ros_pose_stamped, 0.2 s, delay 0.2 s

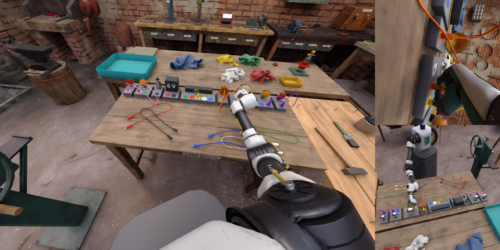R 564 -668 843, 14 -80 -58, 98 17 0, 1, tips 15 35 105, 18 57 108, 6 45 63, -10 43 56, -22 41 51. Base. Camera 97 -33 1391, 57 -27 -77, -39 -92 3
pose: {position: {x: 0.5639, y: -0.6681, z: 0.8434}, orientation: {x: 0.571, y: 0.682, z: -0.294, w: 0.349}}
gripper: {position: 0.0008}
thumb: {thumb_x: 0.0147, thumb_y: 0.0349, thumb_z: 0.1051}
index: {index_x: 0.0185, index_y: 0.0567, index_z: 0.1078}
middle: {middle_x: 0.0061, middle_y: 0.0447, middle_z: 0.0628}
ring: {ring_x: -0.0103, ring_y: 0.0432, ring_z: 0.0560}
little: {little_x: -0.0220, little_y: 0.0414, little_z: 0.0506}
base: {forward: 0.0000, left: 0.0000, turn_left: 0.000}

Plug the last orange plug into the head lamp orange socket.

pose: {position: {x: 0.5633, y: -0.6703, z: 0.8304}, orientation: {x: 0.571, y: 0.684, z: -0.298, w: 0.344}}
gripper: {position: 0.0000}
thumb: {thumb_x: 0.0202, thumb_y: 0.0565, thumb_z: 0.0926}
index: {index_x: 0.0234, index_y: 0.0356, index_z: 0.0937}
ring: {ring_x: -0.0107, ring_y: 0.0427, ring_z: 0.0557}
little: {little_x: -0.0216, little_y: 0.0414, little_z: 0.0506}
base: {forward: 0.0000, left: -0.0001, turn_left: -0.001}
